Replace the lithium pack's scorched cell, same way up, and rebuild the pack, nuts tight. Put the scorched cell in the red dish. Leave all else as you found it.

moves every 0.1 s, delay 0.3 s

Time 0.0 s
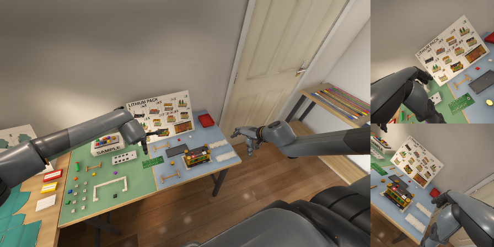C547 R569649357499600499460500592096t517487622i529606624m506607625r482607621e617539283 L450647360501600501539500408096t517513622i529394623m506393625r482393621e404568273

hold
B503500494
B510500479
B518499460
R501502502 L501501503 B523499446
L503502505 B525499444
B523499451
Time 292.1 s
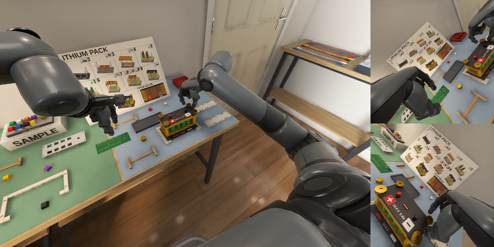C547 R505600376499600501426499568018t517523623i526570625m506544575r487540567e588588309 L446581327499600500527500404018t516478623i526430625m506457575r487460566e390510243

Rt500505500i500496500
R500500500500499499500i500496500
Rt500504500i500496500
R500499500500499500500t500504500i500496500
Ri500496500
Rt500499500i500495500
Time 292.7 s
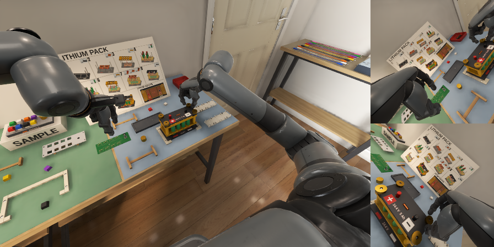C547 R505600376500600501426500567011t517527623i525566625m506544575r487540567e588588309 L446581327499600500527500404018t516478623i526430625m506457575r487460566e390510243

R500500500500503500500t500501500i500499500
R500500500500507500500t501509497i500492497m500500499r500500499
R500500500500512500500t502518495i499485494m500500497r500500497
R500500499500516500500t502521493i498482492
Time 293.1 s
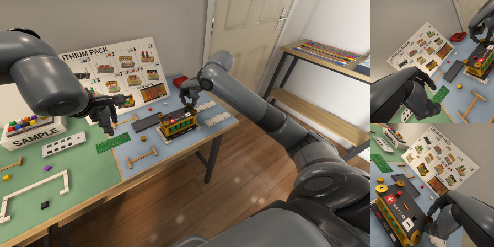C547 R505600376500600501426500567009t517528624i525562625m506544575r487540567e588588309 L446581327499600500527500404018t516478623i526430625m506457575r487460566e390510243

R501500499500521500500m500500497r500500497
R501500500500525500500t505520494i499482493m500500497r500500497
R501500500500524500500i499481493m500500497r500500497
R501500500500520500500t508520493i498481492m500500497r500500497
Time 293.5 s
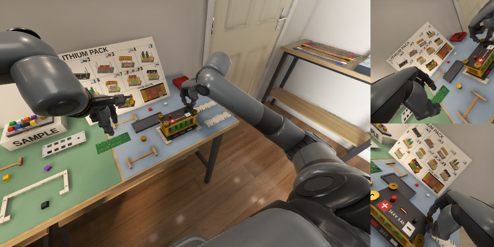C547 R505600375500600500441500581005t514531623i525560624m506544572r487540564e587589309 L446581327499600500527500404018t516478623i526430625m506457575r487460566e390510243

R501500500500512499500t508521493i498480491m500500497r500500497
Rt509521493m500500497
R500500500500500500500m500500497r500501498
hold
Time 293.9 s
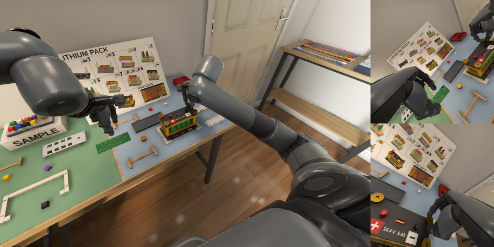C547 R505600375499600500469499595004t512532623i525560624m506544569r487540560e584591310 L446581327499600500527500404018t516478623i526430625m506457575r487460566e390510243

R501500500500501500500t510522492m500500497r500501498
R501500500500504500500
R501500500500508500500
R501500500500510500500m500501499r500502499
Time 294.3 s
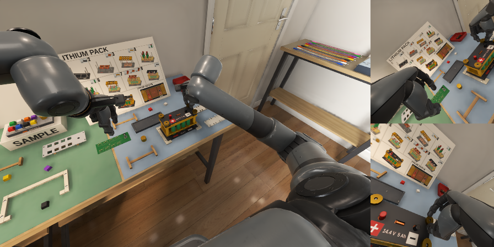C547 R505600375500600500470500595004t512532623i525560624m506544565r487541558e583591310 L446581327499600500527500404018t516478623i526430625m506457575r487460566e390510243

R501500500500511500500
R500500500500508500500
R500500500500504500500t511521493
R501500500500502500500
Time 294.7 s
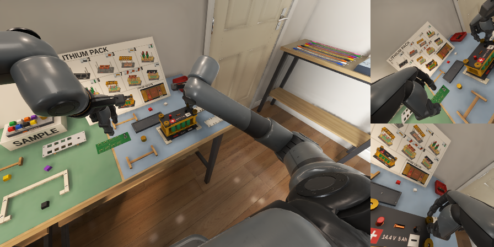C547 R505600375500600500481500598004t513532623i525560624m506545563r486542556e582592311 L446581327499600500527500404018t516478623i526430625m506457575r487460566e390510243

hold
hold
Rt508517495i499484494
Rt503506499i500494499
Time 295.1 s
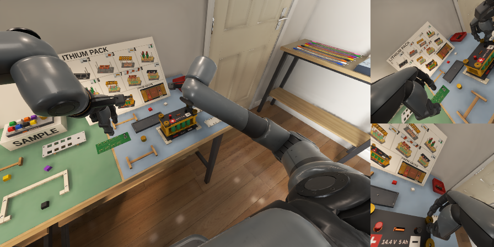C547 R505600375500600500487500599005t514532623i525561624m506545563r486543556e580592312 L446581327499600500527500404018t516478623i526430625m506457575r487460566e390510243

Rt500499500i500501500
Rt500499500i500501500
Rt500498500i500502500
Rt501498500i500502500
Rt501494500i500505500m500500502r500499502
Rt503493500i501507499m500500506r500499505
Rt502495500i500505500m500500507r500499505
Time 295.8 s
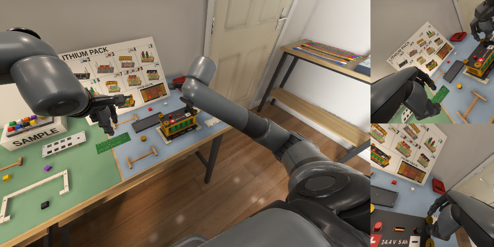C547 R505600375500600500487500599009t513529623i525564625m506545563r486543556e580592311 L446581327499600500527500404018t516478623i526430625m506457575r487460566e390510243

Rt502498500i500502500m500500506r500499505
Rm500500505r500499505
Rm500499505r500499504
R500497500r500499504
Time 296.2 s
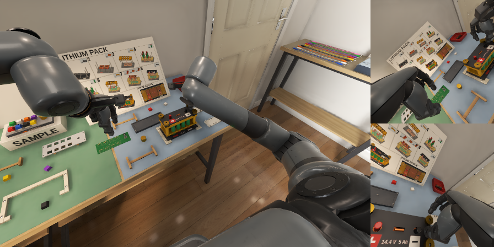C547 R505600375500600500488500599018t516523623i526570625m506545569r487542561e580592311 L446581327499600500527500404018t516478623i526430625m506457575r487460566e390510243

R500490499500498500500
R501484498500496500500
R503487495501491500500
R504494492500485500500
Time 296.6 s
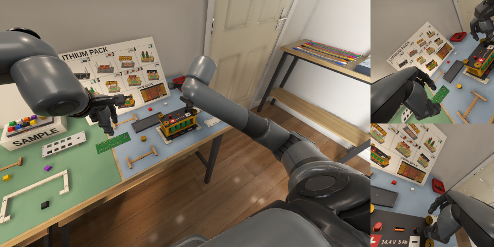C547 R505599375500600500487500599018t516523623i526570625m506544574r487540566e580592312 L446581327499600500527500404018t516478623i526430625m506457575r487460566e390510243

R505498492500482500500
R506500492500482500500
R506500492500482500500
R505500491500482500500
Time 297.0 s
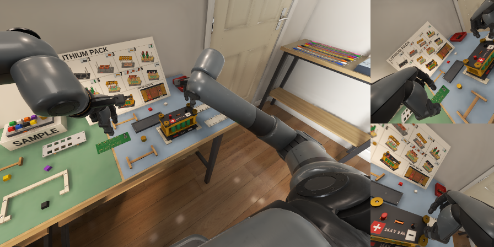C547 R506594373500600501471499596018t516523623i526570625m506544575r487540567e583590311 L446581327499600500527500404018t516478623i526430625m506457575r487460566e390510243

R505500491500482500500
R505500492500483500500
R505500492499484501500
R504501493499486501500
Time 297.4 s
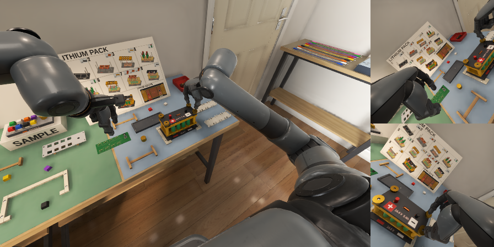C547 R508595369500600501445499584018t516523623i526570625m506544575r487540567e589590307 L446581327499600500527500404018t516478623i526430625m506457575r487460566e390510243

R503501495500491500500
R501500498500496500500
hold
hold
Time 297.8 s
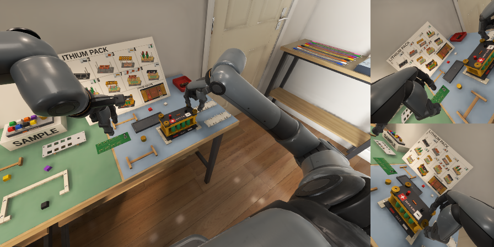C547 R510595366500600500428499570018t516523623i526570625m506544575r487540567e593590303 L446581327499600500527500404018t516478623i526430625m506457575r487460566e390510243

hold
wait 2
R500505500
R501510500500500499500
R501512500
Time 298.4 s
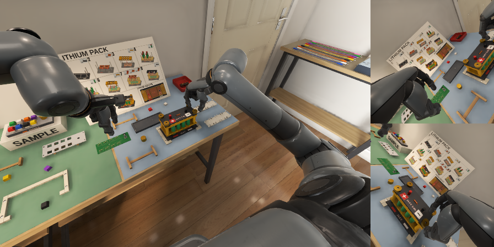C547 R511595365500600500427500568018t516523623i526570625m506544575r487540567e593590303 L446581327499600500527500404018t516478623i526430625m506457575r487460566e390510243

R501510500
R500506500
hold
hold
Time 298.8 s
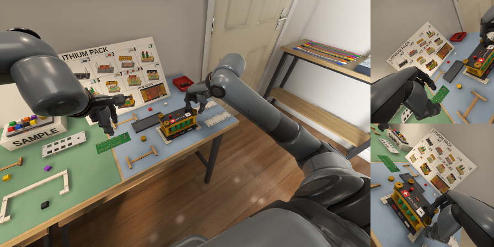C547 R511599366500600500427500568018t516523623i526570625m506544575r487540567e594591302 L446581327499600500527500404018t516478623i526430625m506457575r487460566e390510243

R500500500
Rt501502500i500498500
R500500500500499500500t501504500i500496500
R500500500500498500500
Rt500503500i500496500
Rt500503500i500496500
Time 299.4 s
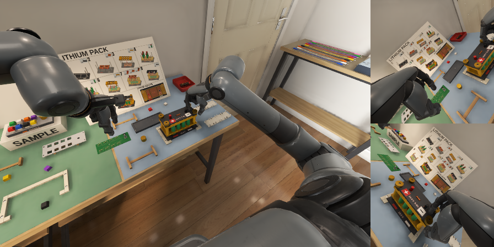C547 R511600366500600500427500568016t517524623i525569625m506544575r487540567e594592301 L446581327499600500527500404018t516478623i526430625m506457575r487460566e390510243

Ri500496500
Rt500503500i500496500
R500500500500503500500t500502500i500497499
R500500500500507500500t501510497i499489496m500500498r500500498
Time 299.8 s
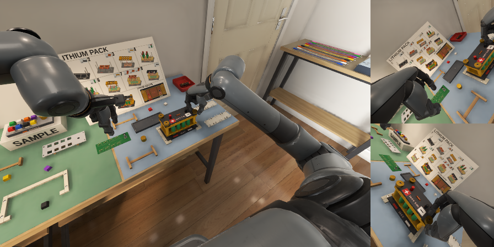C547 R511600366500600500426500567010t517528623i525564625m506544575r487540567e594592301 L446581327499600500527500404018t516478623i526430625m506457575r487460566e390510243

R501500499500512500500t502517495i499483493m500500497r500500497
R501500499500516500500t502519494i499482493
R500500499500520500500t502519494i498481492m500500497r500500497
R500499499500524500500t503519494i498480492m500500497r500500497
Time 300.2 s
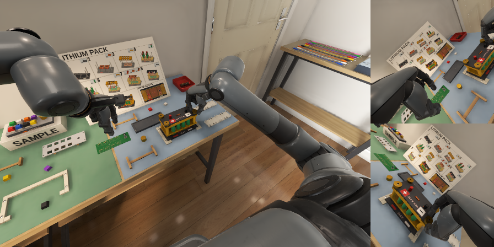C547 R511600366500600500431500572007t517529623i525561624m506544574r487540566e594592301 L446581327499600500527500404018t516478623i526430625m506457575r487460566e390510243

R501499500500523500500t505520493i498479491m500500497r500500497
R501500500500519500500t506517495i498482493m500500497r500500497
R501500499500512500500t507517495m500500497r500500497
Rm500500497
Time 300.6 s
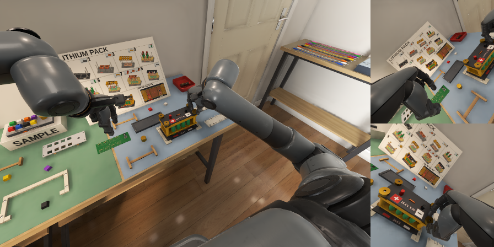C547 R511600365500600500457500590004t513532622i525560624m506544570r487540562e592593302 L446581327499600500527500404018t516478623i526430625m506457575r487460566e390510243

Rt504512496m500500497r500501498
Ri499485494m500501498
R500504499t504513496
R500499499499499499500t503506498i499491496m500500502r500500502
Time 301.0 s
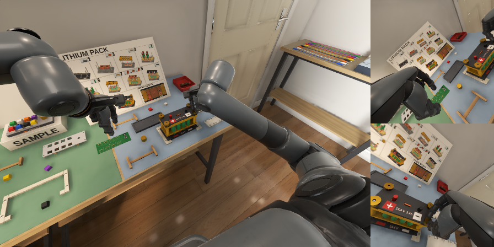C547 R511599366499600501471499596000t515537621i524556623m506544566r487540559e590594303 L446581327499600500527500404018t516478623i526430625m506457575r487460566e390510243

R501495499499497499500t502495501i500504500m500500506r500499505
R501493500500491500500t502487502i501513501m500500506r500499508
R500493499500486500500t501485502i501515502m500500506
R500497499500483500500i501511502m500500505r500500504
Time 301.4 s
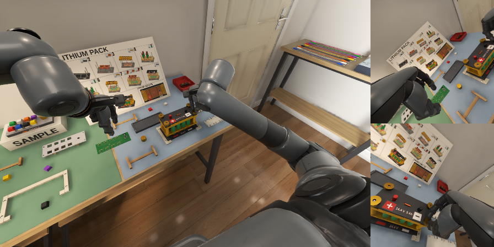C547 R511598365500600500470500595000t515537621i524556623m506544566r487541559e589593304 L446581327499600500527500404018t516478623i526430625m506457575r487460566e390510243

R500499501500482500500t500495501i500504501m500499504
R499500501500483500500t500499500
R499499500500483500500m500500501
R500498500500484500500
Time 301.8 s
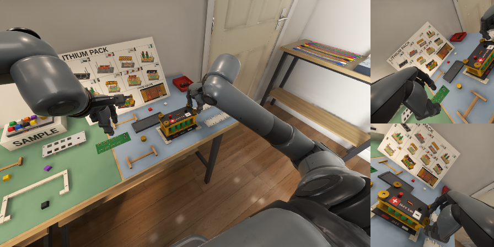C547 R511596365500600500450500587018t517523623i526570625m506544573r487540566e591592303 L446581327499600500527500404018t516478623i526430625m506457575r487460566e390510243

R500498500500486501500
R500500500500491501500
R500500500500496500500
hold
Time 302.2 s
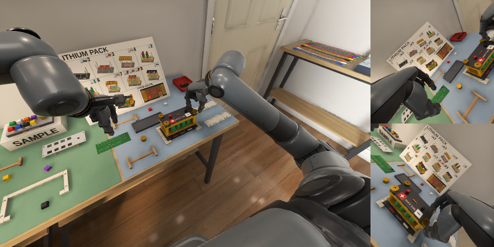C547 R511596366501600500431500572018t517523623i526570625m506544575r487540567e593591303 L446581327499600500527500404018t516478623i526430625m506457575r487460566e390510243

hold
R500500500
hold
hold
R500505500
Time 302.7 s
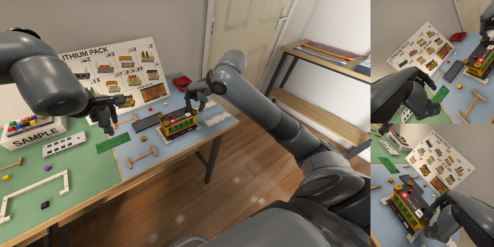C547 R511596366500600500426500568018t517523623i526570625m506544575r487540567e593591303 L446581327499600500527500404018t516478623i526430625m506457575r487460566e390510243

R500509499
R500510499
R500509500
R500505500
R500502500
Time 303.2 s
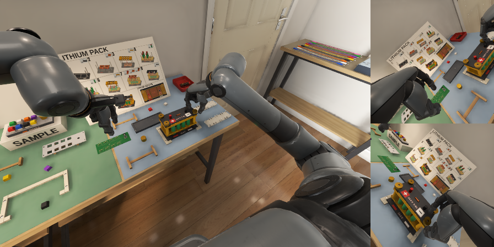C547 R511598365500600500427500568018t517523623i526570625m506544575r487540567e593591302 L446581327499600500527500404018t516478623i526430625m506457575r487460566e390510243

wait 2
Rt500504500i499494499
R500501500500499500500
Rt500504500
R500500500t500504500i500496500
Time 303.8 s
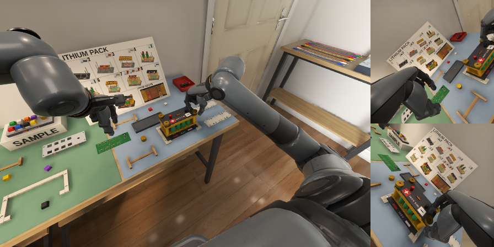C547 R511600366500600500427500568018t517523623i526570625m506544575r487540567e593592301 L446581327499600500527500404018t516478623i526430625m506457575r487460566e390510243

Ri500497500
Rt500503500i500497500
R500500500500502500500t500499500i500499500
R500500500500506500500t501508498i500492498m500500499r500500499
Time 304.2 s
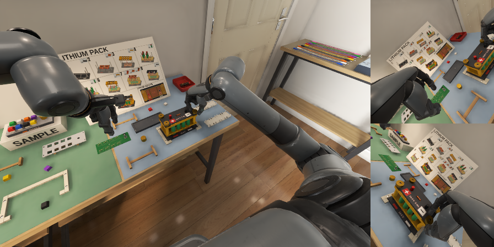C547 R511600366500600500426500567010t517528623i525564624m506544575r487540567e593592301 L446581327499600500527500404018t516478623i526430625m506457575r487460566e390510243

R500500500500510500500t502517495i499484494m500500497r500500497
R500500499500514500500t502523492i498479491
R501500499500518500500m500500497r500500497
R501500500500521500500t503522493i498480492m500500497r500500497
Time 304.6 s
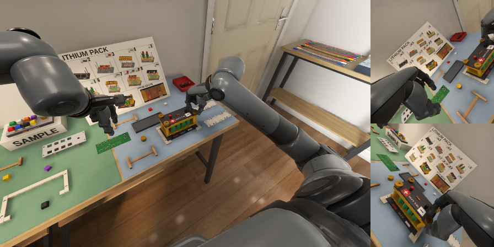C547 R511600366500600500429500570009t517528623i525562625m506544575r487540566e593592301 L446581327499600500527500404018t516478623i526430625m506457575r487460566e390510243

R501500500500521500500t505521493m500500497r500500497
R501499500500517500500m500500497r500500497
R501499500500510499500t508521493m500500497r500500497
hold
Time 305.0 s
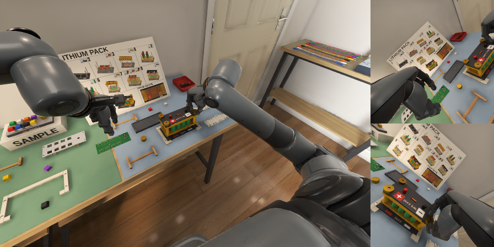C547 R511600365499600500449500586005t514531623i525560624m506544571r487540563e592594301 L446581327499600500527500404018t516478623i526430625m506457575r487460566e390510243

Rm500500497r500501498
hold
Rt509521493m500500497r500501498
R500500500500502500500
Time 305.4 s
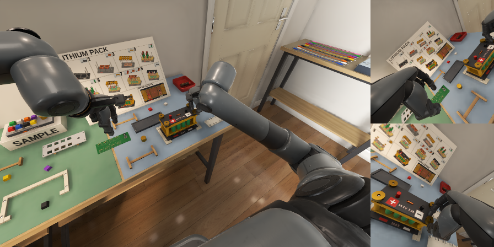C547 R511600365500600500464500593004t513532623i525560624m506544567r487540559e590594302 L446581327499600500527500404018t516478623i526430625m506457575r487460566e390510243

R500500500500506500500
R500500499500512500500i498480491m500501499r500501499
R500500499500517500500
R500500499500522500500
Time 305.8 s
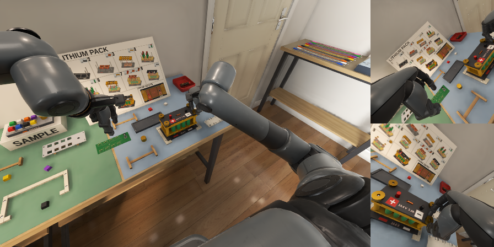C547 R511600365500600500465500594004t513532623i525560624m506544564r487542557e590594302 L446581327499600500527500404018t516478623i526430625m506457575r487460566e390510243

R500500499499524500500
R500500499499525500500
R500500498500525500500t510521493
R499500498500525499500e491487517
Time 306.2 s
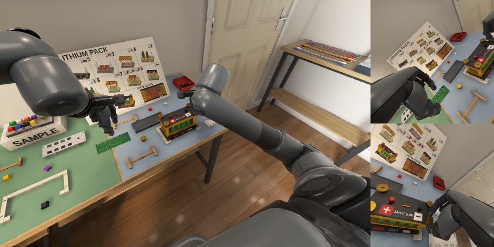C547 R511600365500600501489499599005t513532623i525560624m506545563r486542556e586596304 L446581327499600500527500404018t516478623i526430625m506457575r487460566e390510243

R499499498500524499500e511455528
R500499499500518500500t512521493e516449525
R503499500500512500500e510464515
R503499499499509500500t505519493e505472511
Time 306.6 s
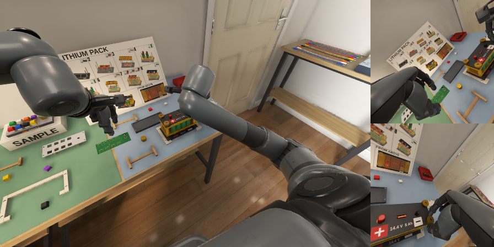C547 R511600365499600500526500597005t512532623i525560624m506545563r486543556e580595310 L446581327499600500527500404018t516478623i526430625m506457575r487460566e390510243

R503499499499509500500e503473510
R502499499499509500500e503477508
R502499499500509500500e500476508
R502499499500513500500t500518493i499486494e497467511
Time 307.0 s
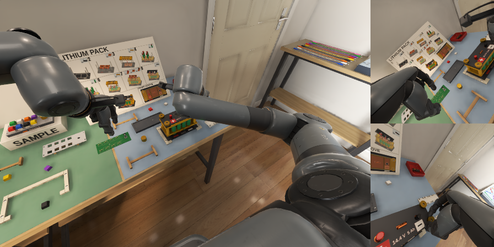C547 R511600365500600501546499589003t519533623i525560624m506545563r486543556e584577318 L446582327499600500527500404018t516478623i526430625m506457575r487460566e391510243

R503500499499517501500t497516494e494461512
R503500499499512501500e496474507
R503500499499505500500t496493502i501507504m500499512r500498511
Ri500506504
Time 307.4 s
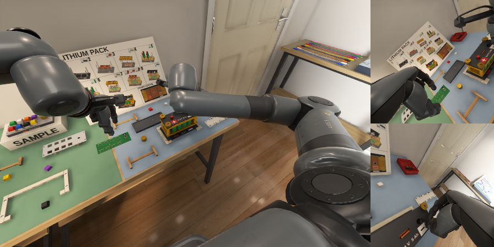C547 R511600365500600501560499580000t522538621i524550620m506545563r486543556e584565323 L446581327499600500527500404018t516478623i526430625m506457575r487460566e391510243

Ri500504503
Ri500499501
R501501499i500497501
Rt499501500i500496500
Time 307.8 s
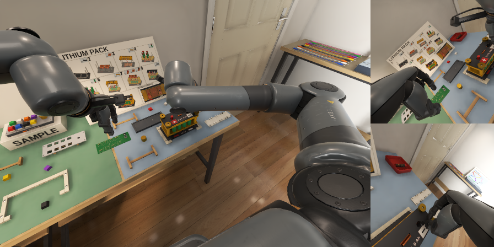C547 R511600365500600501569499573000t519534623i524554624m506544572r487540564e582559324 L446581327499600500527500404018t516478623i526430625m506457575r487460566e391510243

R500501500499498500500t500511497i500493496m500500499r500500499e501495500
R499502500499497500500t501520494i499485492m500500497r500500497e502492500
R498501500499497500500t502525491i498480489e502492500
R499500501500497500500i498482490m500500497r500500497e501493500
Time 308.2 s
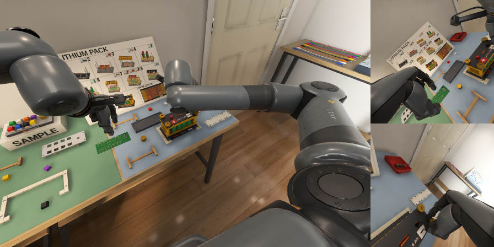C547 R511600365500600501569499573002t518531624i524553626m506544575r487541567e582559324 L446581327499600500527500404018t516478623i526430625m506457575r487460566e391510243

R501500502500497500500t502521492m500500497r500500497e501492500
R502501502499497500500t503518493i500493496m500500497r500500497e501492500
R501501503499497500500t501497501i501511505m500500504r500500504e501492500
R501501503499497500500t502502500i501508504e501493500
